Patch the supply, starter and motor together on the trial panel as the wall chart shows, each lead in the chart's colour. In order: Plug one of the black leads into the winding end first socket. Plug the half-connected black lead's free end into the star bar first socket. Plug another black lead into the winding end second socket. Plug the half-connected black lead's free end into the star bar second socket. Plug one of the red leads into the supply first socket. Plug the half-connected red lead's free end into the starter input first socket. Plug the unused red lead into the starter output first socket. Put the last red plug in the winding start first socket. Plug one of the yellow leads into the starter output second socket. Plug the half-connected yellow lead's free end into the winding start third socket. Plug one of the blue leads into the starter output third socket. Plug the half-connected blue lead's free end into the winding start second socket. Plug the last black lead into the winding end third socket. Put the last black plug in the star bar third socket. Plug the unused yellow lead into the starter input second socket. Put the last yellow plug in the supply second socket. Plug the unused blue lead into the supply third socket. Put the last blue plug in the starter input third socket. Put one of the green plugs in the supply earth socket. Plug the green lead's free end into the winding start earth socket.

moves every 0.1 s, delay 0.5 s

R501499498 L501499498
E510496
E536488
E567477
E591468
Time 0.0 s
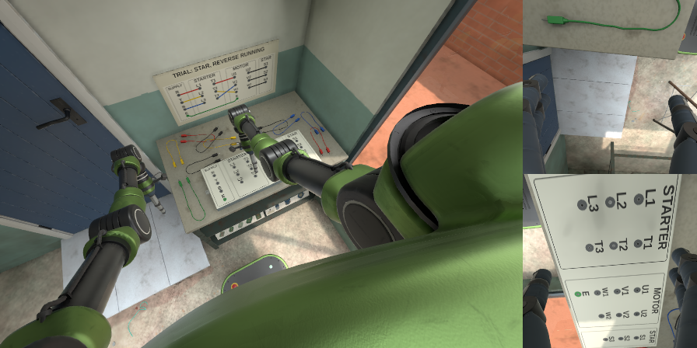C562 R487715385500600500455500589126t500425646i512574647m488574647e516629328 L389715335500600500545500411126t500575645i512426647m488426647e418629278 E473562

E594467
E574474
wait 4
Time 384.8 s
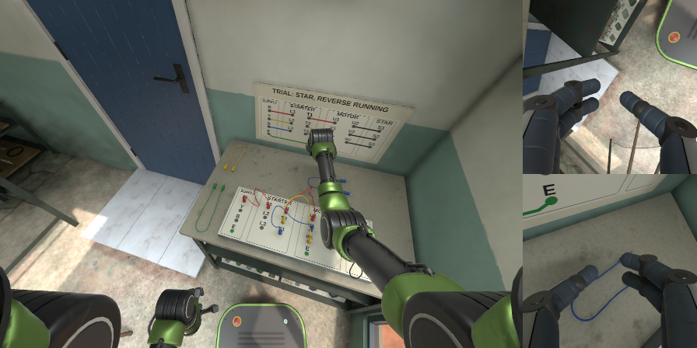C553 R581681415562576520569460439025t500478645i512520647m488520646e557634307 L446714272493590543516544411021t500520645i512481647m488481647e443634180 E500553

hold
B502506505
B506518513
B510531522
B513543530
B515552537
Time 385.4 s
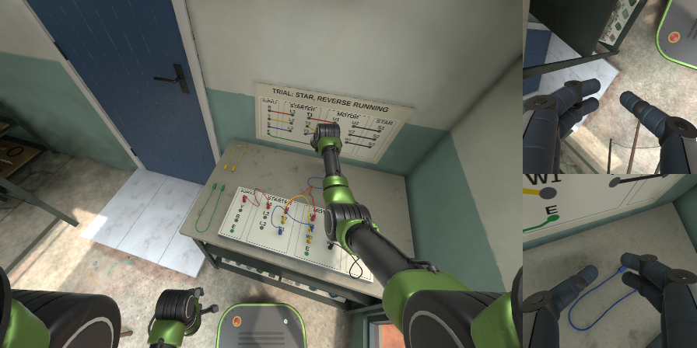C553 R583679417561576521570460441025t500478645i512520647m488520646e559632309 L446714272493590543516544411021t500520645i512481647m488481647e443634180 E500553

B517560542
B518563544
B519564545
B518561544
B516556541
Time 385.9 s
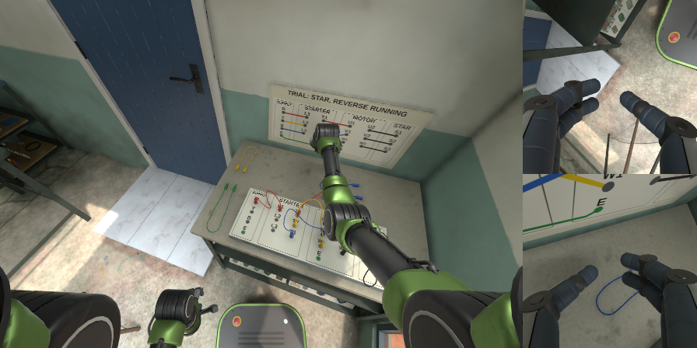C553 R582680418561577521570460441025t500478645i512520647m488520646e556632310 L445714272493590543516544411021t500520645i512481647m488481647e442634181 E500553

B514549535
B512539528
B508527519
B504513510
hold
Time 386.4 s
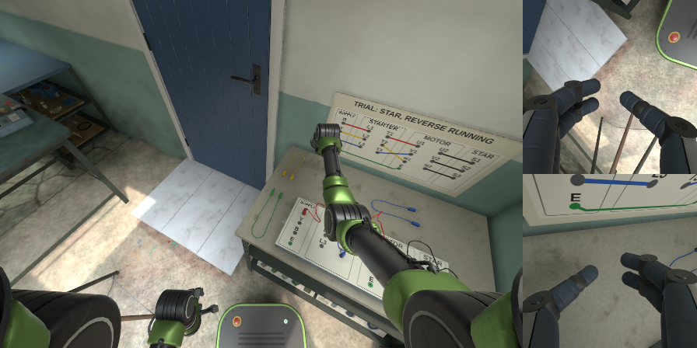C553 R583679417561576521570460441025t500478645i512520647m488520646e559632309 L447714271493590543516544411021t500520645i512481647m488481647e444634180 E500553

hold
hold
hold
hold
hold
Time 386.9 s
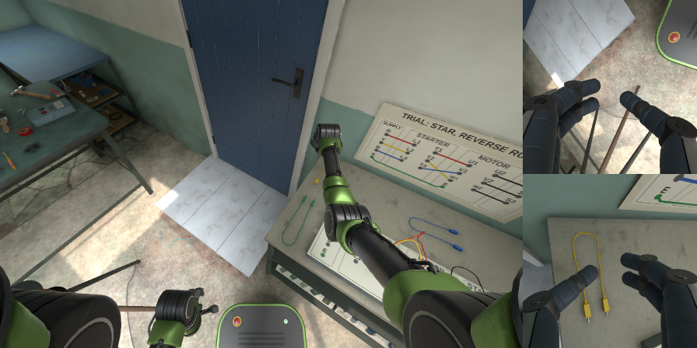C553 R585679417562576521570459441025t500478645i512520647m488520646e561632308 L448714271494590543516543411021t500520645i512481647m488481647e445633179 E500553

hold
hold
hold
hold
hold
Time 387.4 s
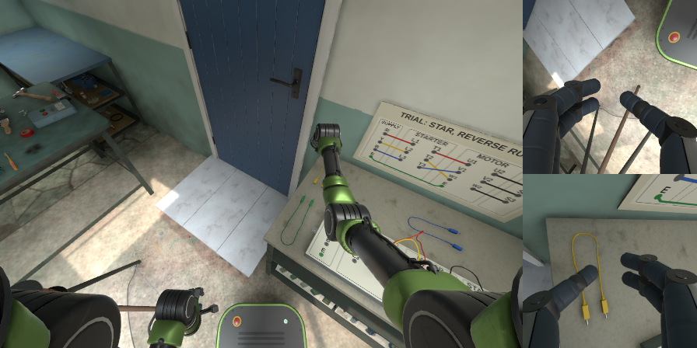C553 R583680417561576521570460441025t500478645i512520647m488520646e558632309 L446714272493590543516544411021t500520645i512481647m488481647e443634180 E500553

hold
R500500499 L500501499
R500504499e500505500 L500505499e500506500
R500512499e500512500 L500512499e500513500
R500521499e500521500 L500522499e501522501
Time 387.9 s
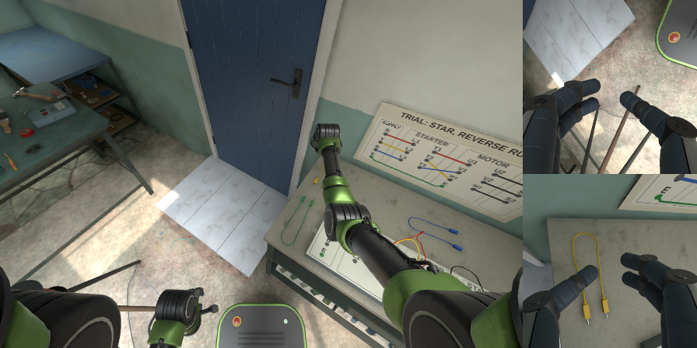C553 R583680417561576521570460441025t500478645i512520647m488520646e559632309 L446714272493590543516544411021t500520645i512481647m488481647e443634180 E500553

R500530499e500526500 L500530499e500528501
R500533499e500529500 L500534499e500531502
R500534499e500530500 L500534499e500531502
R500531499e500529500 L500531500e500531501
R500530499e500529500 L500530500e500530501
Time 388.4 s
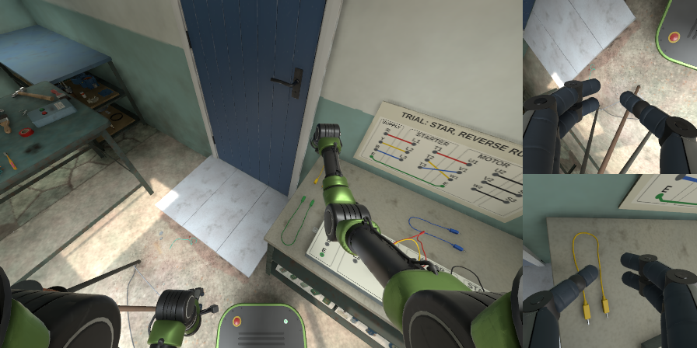C553 R583680417561576521570460441025t500478645i512520647m488520646e559632309 L446714272493590543516544411021t500520645i512481647m488481647e443634180 E500553

R500527499e500529501 L500528500e500530500
R500528499e500529501 L500529499e500530500
R500528499e500529501 L500529499e500530500
R500525499e500529501 L500526499e500529499
R500518499e500525501 L500519499e500525499
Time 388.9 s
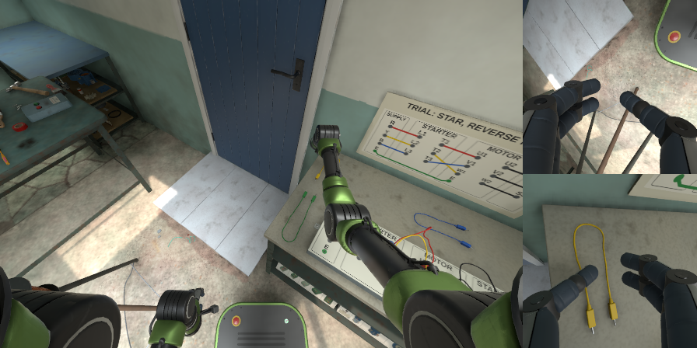C553 R583681417561576521570460441025t500478645i512520647m488520646e559633309 L446716272493590543516544411021t500520645i512481647m488481647e443635180 E500553

hold
hold
hold
hold
R506497504500498500500
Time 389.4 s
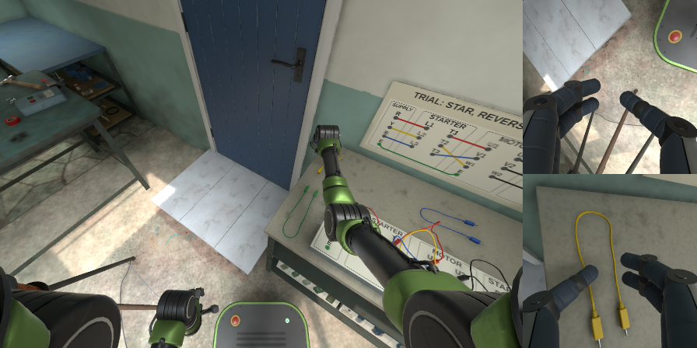C553 R583681417561576521570460441025t500478645i512520647m488520646e559633309 L446716272493590543516544411021t500520645i512481647m488481647e443635180 E500553

R513493509499496500500
R523487517500495500500
R531484522501495500500
R535485524502494500500
R535489524503494500500
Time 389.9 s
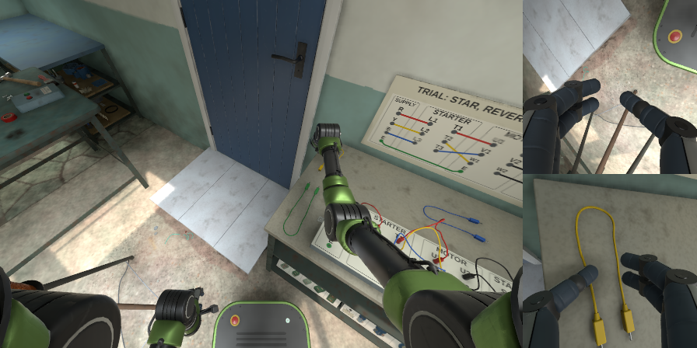C553 R583679417561576521570460441025t500478645i512520647m488520646e559632309 L446714272493590543516544411021t500520645i512481647m488481647e443634180 E500553

R529498519502494500500
R521505513501495500500
R512507506500496500500
R505505502
hold
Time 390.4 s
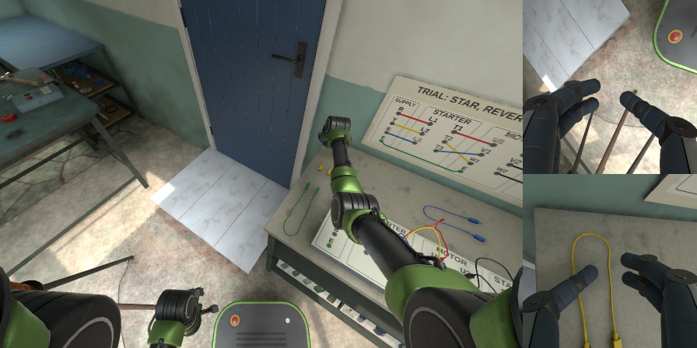C553 R593675425560576525574460446025t500478645i512520647m488520646e563626314 L446714272493590543516544411021t500520645i512481647m488481647e443634180 E500553

hold
hold
hold
hold
hold
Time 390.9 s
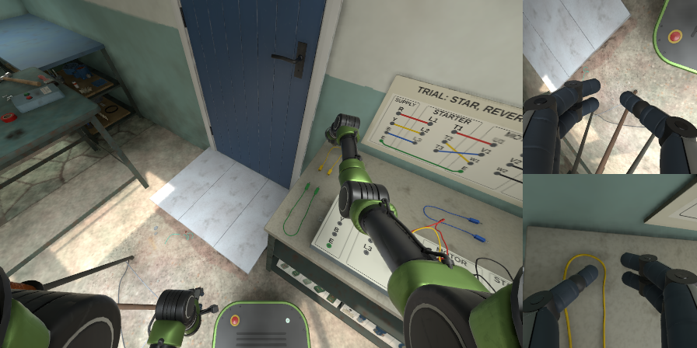C553 R599677429558576529577461450025t500478645i512520647m488520646e568620319 L446714272493590543516544411021t500520645i512481647m488481647e443634180 E500553

R499499499
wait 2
R500506499
R500513499
R501519499
R501521499
R501520499
R500518498501500501500
R500514499
R500509499
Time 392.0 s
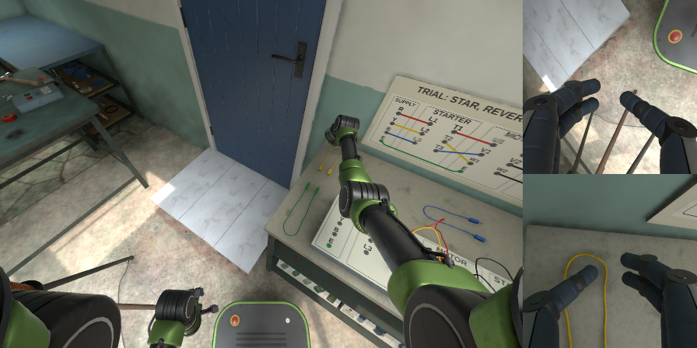C553 R599678429558576529577461450025t500478645i512520647m488520646e568620319 L446714272493590543516544411021t500520645i512481647m488481647e443634180 E500553

R503505497
R507502496
R511501493
R515500491
R519500489
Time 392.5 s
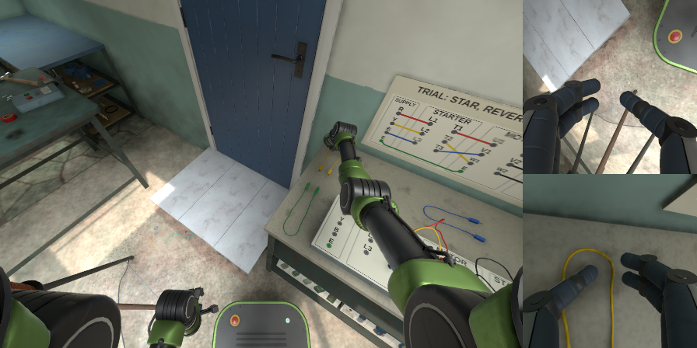C553 R599686429558576530577461449025t500478645i512520647m488520646e568618320 L446714272493590543516544411021t500520645i512481647m488481647e443634180 E500553

R523500486
R528500483
R531500479
R532500475
R532500472
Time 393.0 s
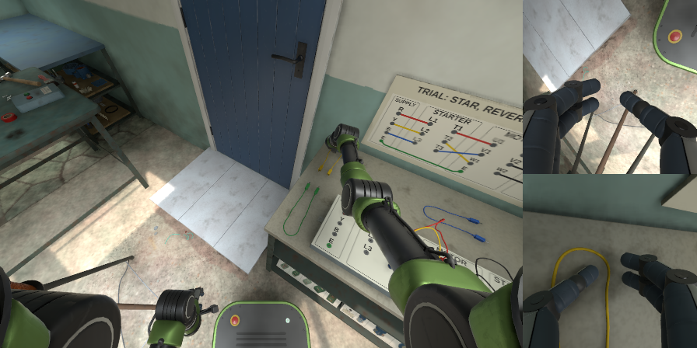C553 R602687428557576530577462449024t500479645i512520647m488520646e570619319 L446714272493590543516544411021t500520645i512481647m488481647e443634180 E500553

R531500470
R530500468
R529500466
R527500465
R527500465
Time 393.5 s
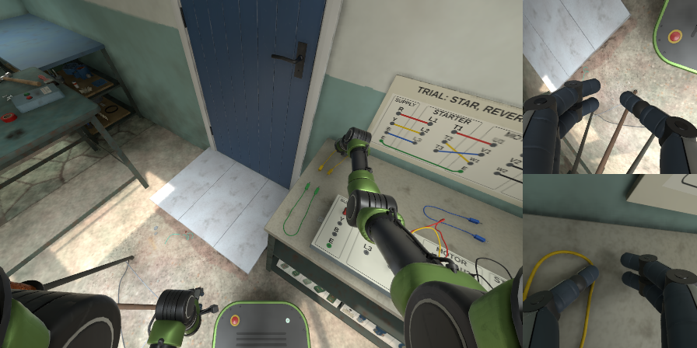C553 R612687422557576530577462449024t500479645i512520647m488520646e574626313 L446714272493590543516544411021t500520645i512481647m488481647e443634180 E500553

R526500464t500499501
R525500464
R525501464
R524501464
R524501463
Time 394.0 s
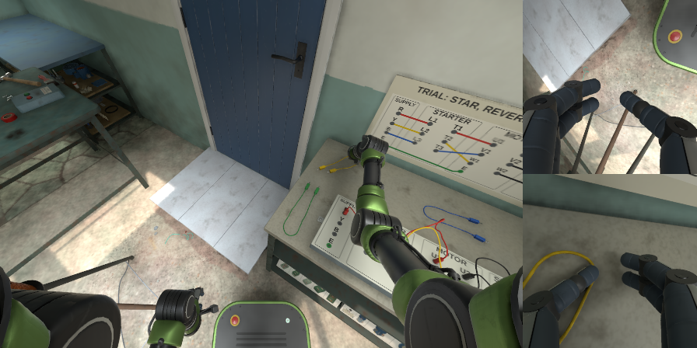C553 R623687410557576530577462449024t500479645i512520647m488520646e577635303 L446714272493590543516544411021t500520645i512481647m488481647e443634180 E500553

R524501463
R523501463
R523501463
R523501463
R523501463
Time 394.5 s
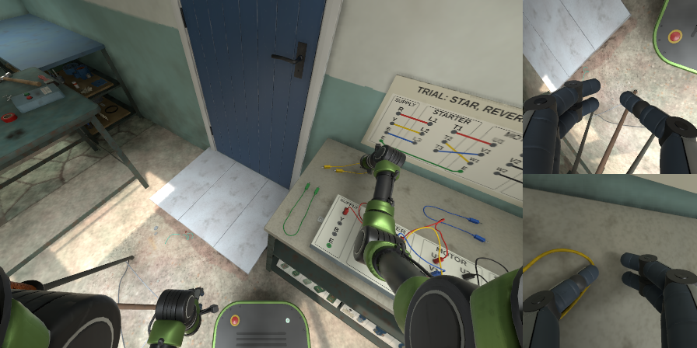C553 R633687398557576530577462449024t500479646i512520647m488520646e579641293 L446714272493590543516544411021t500520645i512481647m488481647e443634180 E500553

R524501462t500499500
R523501462
R523501462
R522501463
R521501465
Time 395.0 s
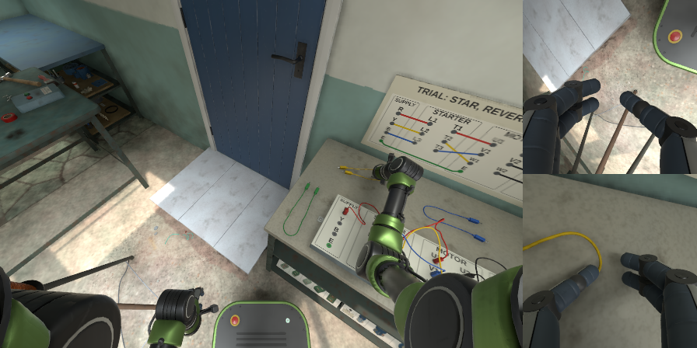C553 R642687384557576531577462449024t500479646i512520647m488520646e580646284 L446714272493590543516544411021t500520645i512481647m488481647e443634180 E500553

R517501472
R512501480
R506498490
R501494498
R497485503
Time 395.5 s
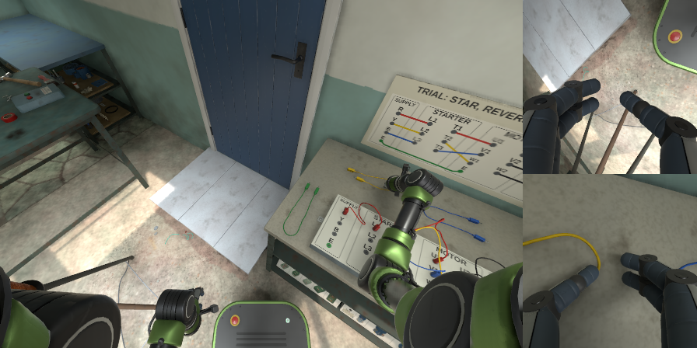C553 R651687370557576530577462449024t500479646i512520647m488520646e581650276 L446714272493590543516544411021t500520645i512481647m488481647e443634180 E500553

R496474506
R496462505
R497457503t500501500
R498465501
R499478500
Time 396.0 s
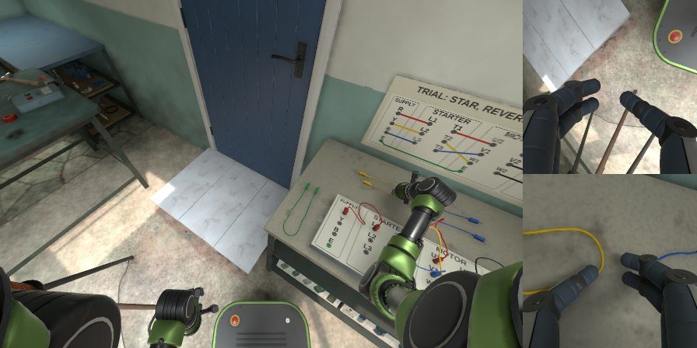C553 R655687363557576530577462449024t500478646i512520647m488520646e581651273 L446714272493590543516544411021t500520645i512481647m488481647e443634180 E500553

hold
hold
hold
hold
R500495500498494497500
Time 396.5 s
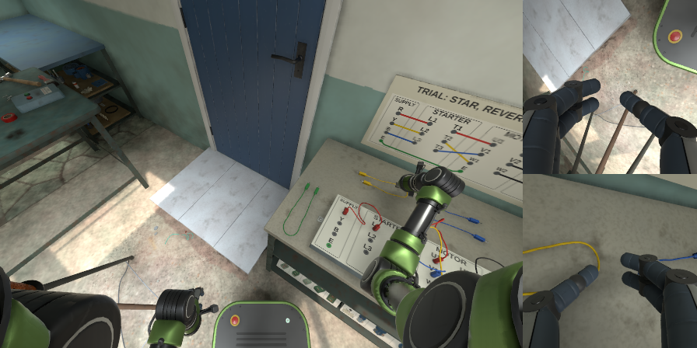C553 R654674365557576530577462449024t500479646i512520647m488520646e583649276 L446714272493590543516544411021t500520645i512481647m488481647e443634180 E500553

R500492500495487495500
R500487502493478492500
R500483504491471489500
R500479507492464486500
R500476509492459484500
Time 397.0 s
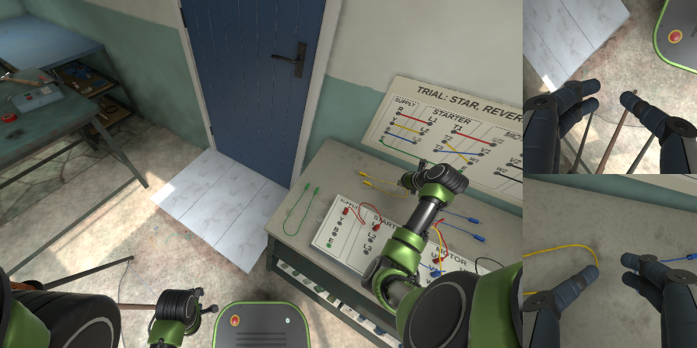C553 R654673365557576530577462449024t500479646i512520647m488520646e583649276 L446714272493590543516544411021t500520645i512481647m488481647e443634180 E500553

R500476512494456483500
R499477514495455483500
R497481515497454482500
R494484516498454482500
R490490515500454481500
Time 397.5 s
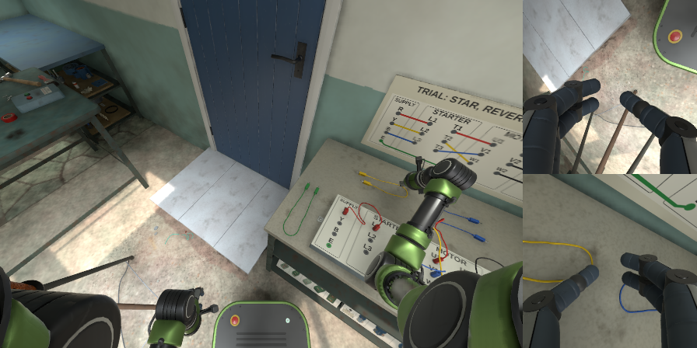C553 R654667367554571544583446486024t500479646i512520647m488520646e586647278 L446714272493590543516544411021t500520645i512481647m488481647e443634180 E500553

R487494515500454481500
R484498515501454480500
R482501514502454480500
R480503513502454480500
R479504511503454480500
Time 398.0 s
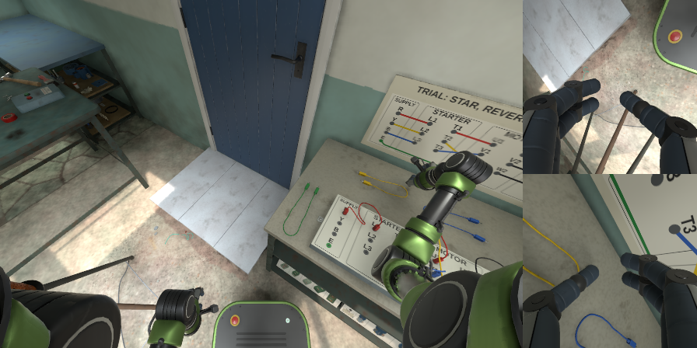C553 R653660373538564567565430530024t500479646i512520647m488520646e589644281 L446714272493590543516544411021t500520645i512481647m488481647e443634180 E500553

R479504509503454480500
R480504507503454480500
R481504505504455479500
R483503503504455478500
R485505501505455478500
